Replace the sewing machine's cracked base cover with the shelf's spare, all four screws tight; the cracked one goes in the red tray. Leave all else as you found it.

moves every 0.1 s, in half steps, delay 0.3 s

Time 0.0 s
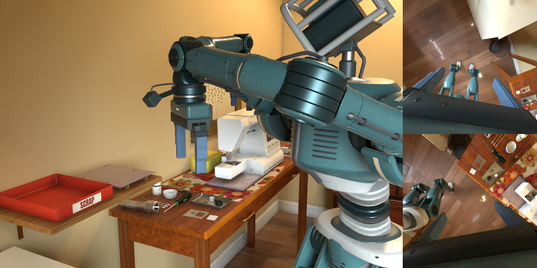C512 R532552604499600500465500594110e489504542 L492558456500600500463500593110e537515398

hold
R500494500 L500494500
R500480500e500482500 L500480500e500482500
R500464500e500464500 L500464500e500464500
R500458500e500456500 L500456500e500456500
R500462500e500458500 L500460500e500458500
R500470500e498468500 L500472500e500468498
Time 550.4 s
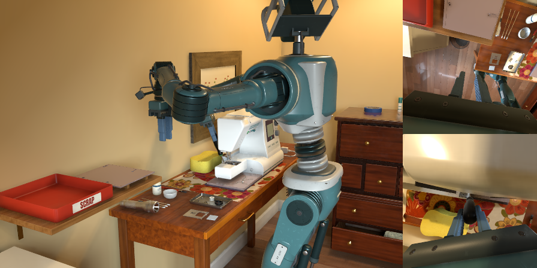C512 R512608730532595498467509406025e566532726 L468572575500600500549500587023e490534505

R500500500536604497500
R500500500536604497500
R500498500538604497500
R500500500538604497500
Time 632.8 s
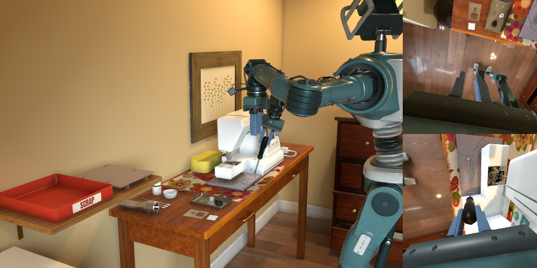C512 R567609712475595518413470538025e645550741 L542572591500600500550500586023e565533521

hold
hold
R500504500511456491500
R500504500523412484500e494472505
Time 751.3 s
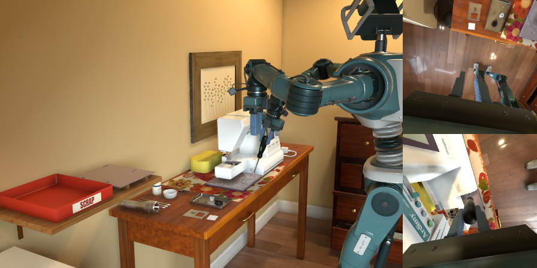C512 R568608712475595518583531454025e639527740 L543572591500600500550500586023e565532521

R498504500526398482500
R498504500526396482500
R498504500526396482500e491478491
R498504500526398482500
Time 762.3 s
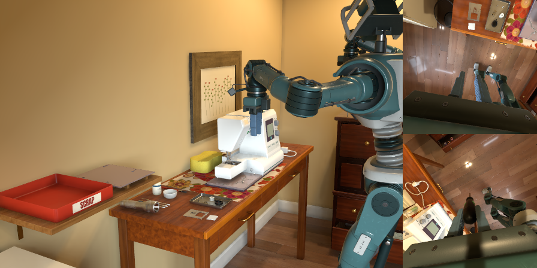C512 R672545741500600500572500431025e737524725 L542573591500600500550500587023e565534521

R500532500e500532500 L500532500e500532500
R500526500e498530500 L500528500e500530500
R500530500e496536502 L500530500e500536500
R500526500e495540507 L500526500e498538502
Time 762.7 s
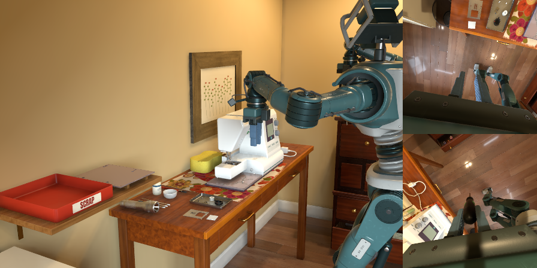C512 R672555741500600500572500431025e737531724 L542582591500600500550500587023e565542521

Re495524507
hold
hold
hold
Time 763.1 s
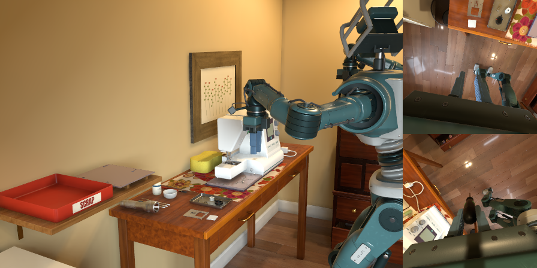C512 R672561741500600500572500431025e736540725 L542589591500600500550500586023e565550521

hold
L504510520499514506500
L506520542497528514500
L507524554495534516500
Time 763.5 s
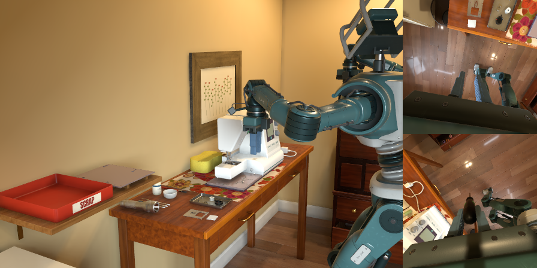C512 R672561741500600500572500431025e736540725 L542589591500600500550500586023e565550521

L507522554495534516500
L507522552495534516500
L507522552495532514500
L505522552497532514500
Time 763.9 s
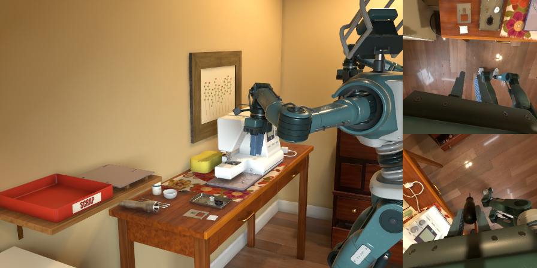C512 R672561741500600500572500431025e736540725 L544593600490599498566508575023e560552527

L507520552497534516500
L507522552495534516500e478508544
L507522554495532516500e478508546
L507520554497532516500e482512548
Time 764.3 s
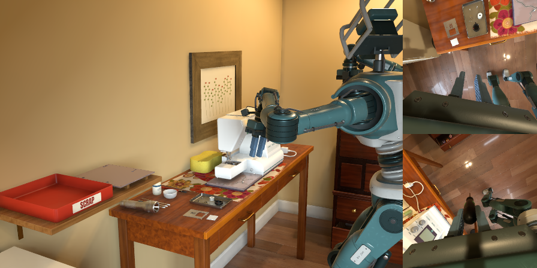C512 R672561741500600500572500431025e736540725 L545598613476597499582520553023e553556539

L507520554497534516500e484512548
L507520554495534516500
L507520554495532514500
L507520554497532514500
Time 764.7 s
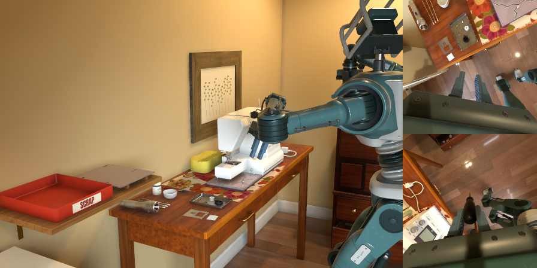C512 R672561741500600500572500431025e737540725 L546603624465594504590532530023e548558550

L509522553497534516500
L509522553497534516500
L509520555495534516500
L509520555495532516500
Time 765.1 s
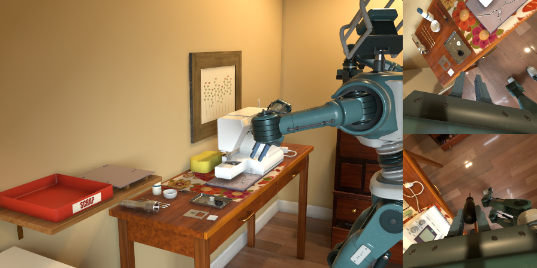C512 R672561741500600500572500431025e736540725 L548607636456589511590544506023e546560560

L509520555497532514500
L507522556497534514500
L507524558497534516500
L508526562497530516500e502506548
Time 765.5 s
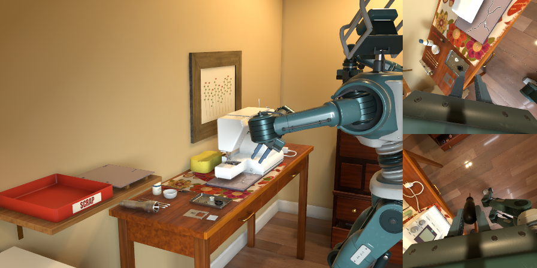C512 R672561741500600500572500431025e736540725 L550612648449584520582554483023e545563570

L506528564499526516500e505508550
L504532566504516518500e509520553
L502536566508506519500e516530561
L500540570512500519500e520534564
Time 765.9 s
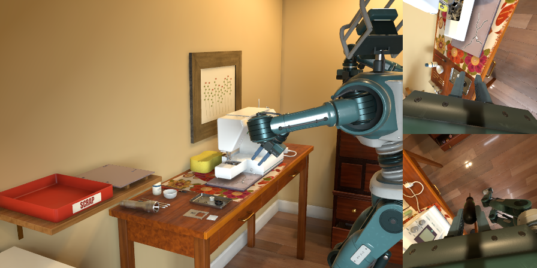C512 R672561741500600500572500431025e736540725 L551618662445578530569563464023e546565580

L501542574512500519500
L501544574512500519500
L499544574512500519500
L498540570512498517500
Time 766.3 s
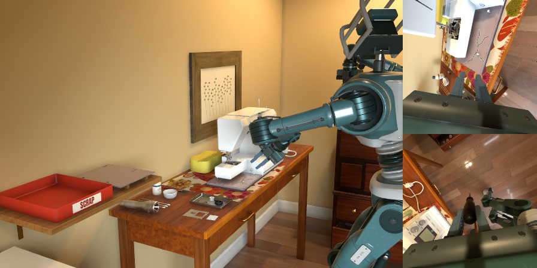C512 R672561741500600500572500431025e736540725 L551626677435567536558574466023e550572594

L499536560511498513500
L502524540507500509500
L500514520505500506500
L499506508
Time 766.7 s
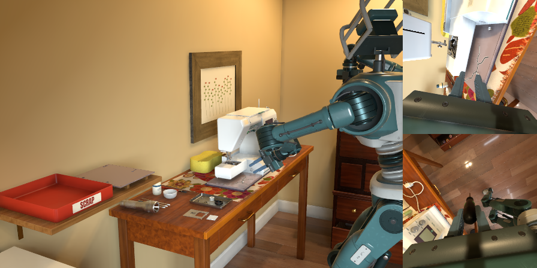C512 R672561741500600500572500431025e736540725 L551635693427555541548584473023e559580607

hold
hold
hold
hold
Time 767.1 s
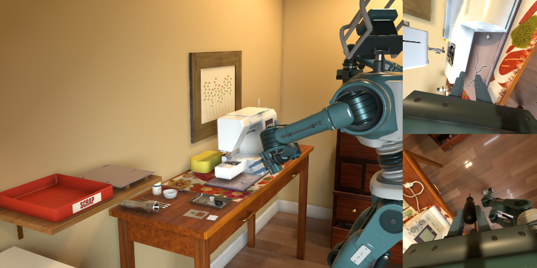C512 R672561741500600500572500431025e736540725 L551637695426552542546585474023e561582609

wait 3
L492516499
L486532499e506506501
L488532501
L494520503
L498510502
L500502500
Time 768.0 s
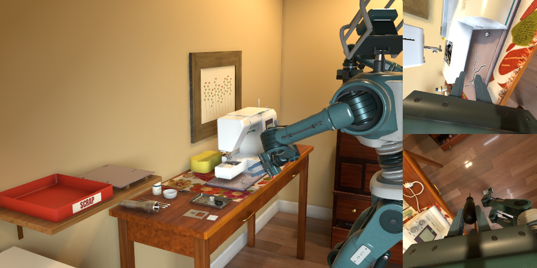C512 R672561741500600500572500431025e737540725 L549641695426552542546585474023e562583610

hold
hold
L500502500
L500504500
L500504500
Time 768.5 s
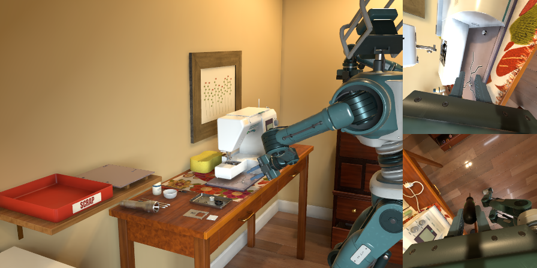C512 R672561741500600500572500431025e737540725 L548643696426552542546585474023e562583610

hold
hold
L500502500
L500504500
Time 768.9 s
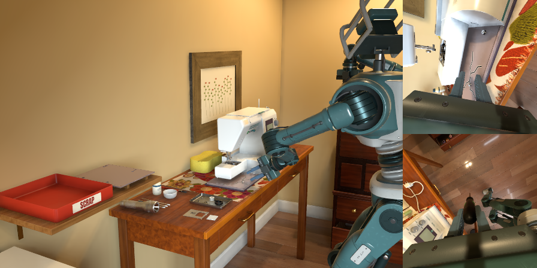C512 R672561741500600500572500431025e737540725 L548644696426552542546585474023e562584610

L500504500
hold
hold
L500502500
L500504500
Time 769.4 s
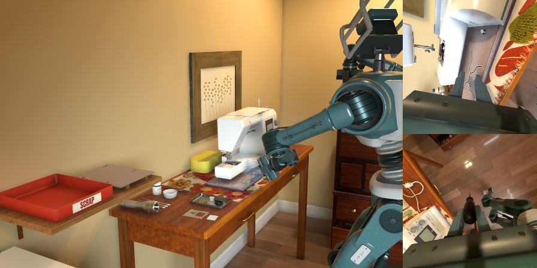C512 R672561741500600500572500431025e737540725 L548644696426552542545585474023e563584610

hold
L500504500
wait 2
L500504500
L502506500
L504506498
L508506495
L510506495
L511504493
L511500493
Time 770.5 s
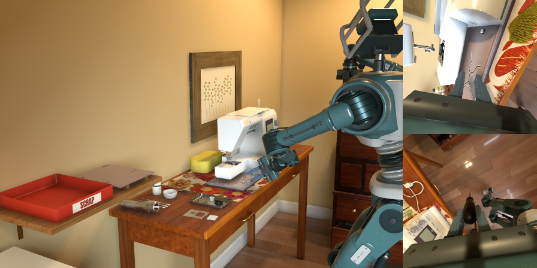C512 R672561741500600500572500431025e737540725 L549644695425551542545586475022e563584610

L511494493
L519494490
L525500486
L519514488
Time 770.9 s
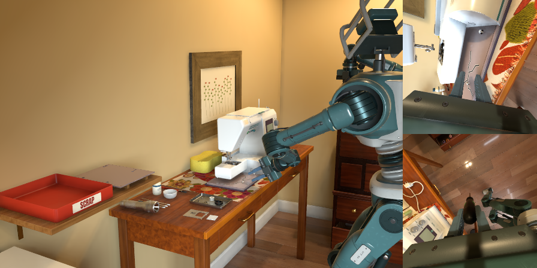C512 R672561741500600500572500431025e737540725 L551644694426552542545585474023e563585609

L508524495
L500522500
L498516502
L496506502
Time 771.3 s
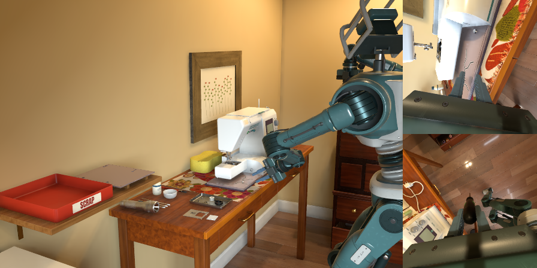C512 R672561741500600500572500431025e737540725 L554646692426552542546585474023e564587609

L494502503
hold
hold
hold
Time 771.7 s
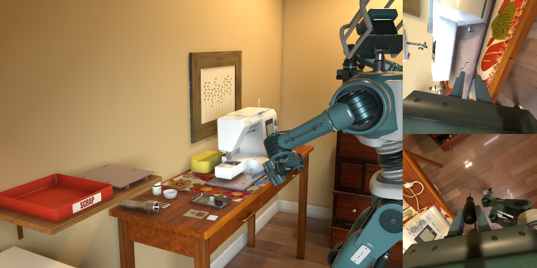C512 R672561741500600500572500431025e737540725 L554648693426552542546585474023e564588609

L498500502
L496500502
hold
hold
hold
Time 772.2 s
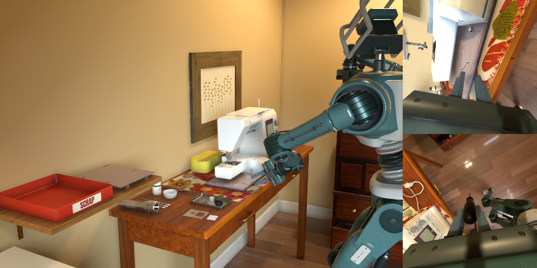C512 R672561741500600500572500431025e737540725 L553648693426552542546585474023e564587609

L498500500
L496500502
hold
hold
hold
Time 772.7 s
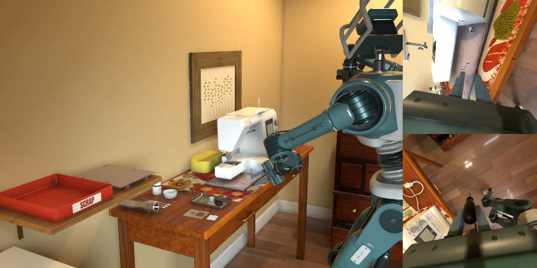C512 R672561741500600500572500431025e737540725 L553648693426552542546585474023e564587609

L498500500
hold
L498500500
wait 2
L498500502
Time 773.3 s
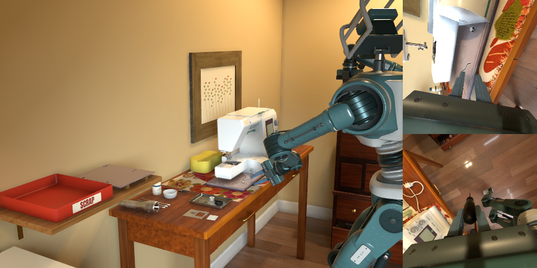C512 R672561741500600500572500431025e737540725 L552648693426552542546585474023e564587609

L496500502e499494506
hold
hold
hold
hold
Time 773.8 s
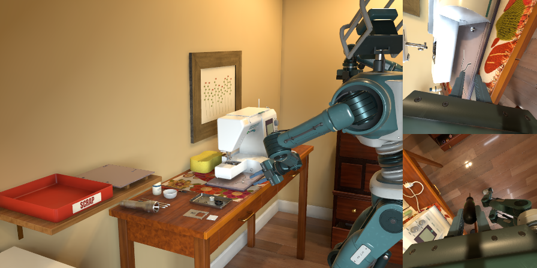C512 R672561741500600500572500431025e737540725 L551648694426552542545585474023e564587609

L500500500
L498500502
hold
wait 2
L498500500
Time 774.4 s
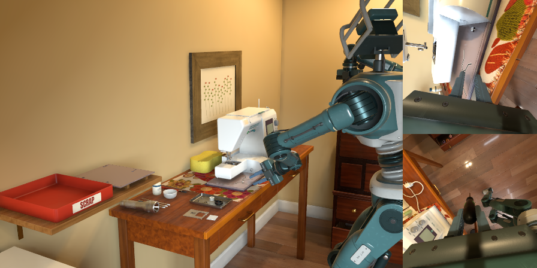C512 R672561741500600500572500431025e737540725 L551648694426552542546585474023e564586610

L496500502
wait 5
L496498500
L496496500
L496494500
L496494500
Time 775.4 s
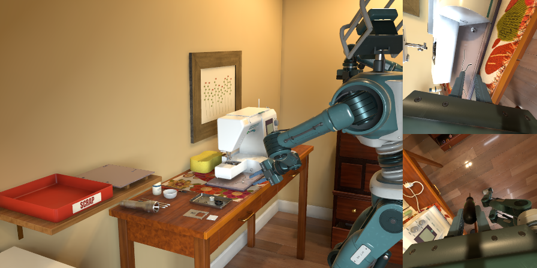C512 R672561741500600500572500431025e737540725 L551648694426553542546585474023e564586610

L496494500
L496494500
L496492502
L496494502
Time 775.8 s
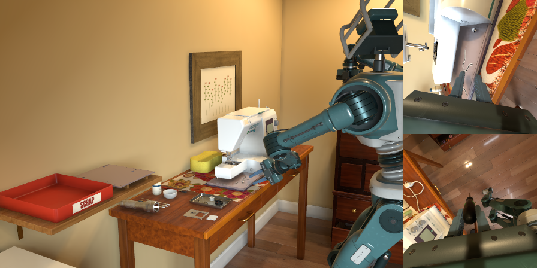C512 R672561741500600500572500431025e737540725 L551647694426553542546585474024e564586610

L496494502
L496494500
L496492500
L494492503
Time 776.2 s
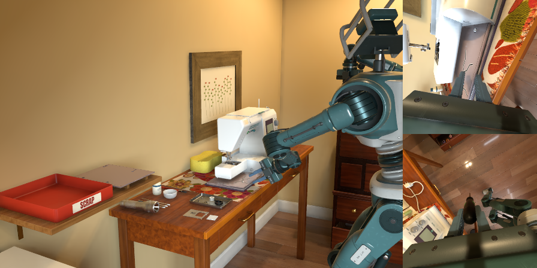C512 R672561741500600500572500431025e737540725 L551646694426553542546585474023e563585610

L494490503
L492488503
L496494502
hold
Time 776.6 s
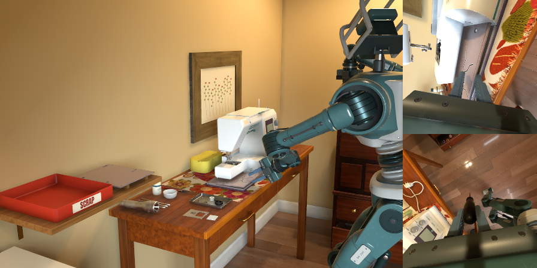C512 R672561741500600500572500431025e737540725 L550645695426553542546585474024e563585609

hold
hold
hold
hold
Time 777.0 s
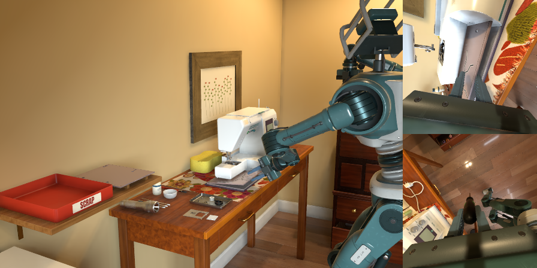C512 R672561741500600500572500431025e737540725 L549644695426552542546585474023e562584610

L502502500
hold
hold
hold
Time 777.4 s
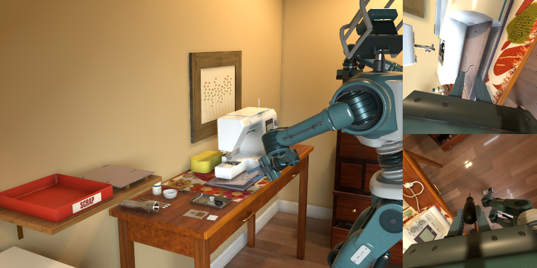C512 R672561741500600500572500431025e737540725 L549644695426552542546585474023e563584610

hold
hold
hold
hold
